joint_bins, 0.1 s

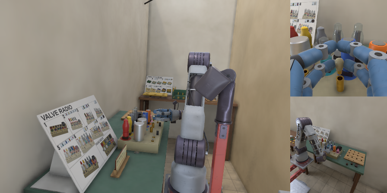R joints 97 22 132 70 99 -66, 513 -330 116, 97 25 0, 25 -97 0, 0, tips 18 -9 144, 18 5 143, -18 14 145, -18 -13 146. Torso joints 217. Base. Camera 406 777 426, 15 -97 -18, -99 -16 4

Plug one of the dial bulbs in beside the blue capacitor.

128 129 128 128 127 127 1 128 128 128 128 128 128 128 128 128 128 128 128 128 128 128 128
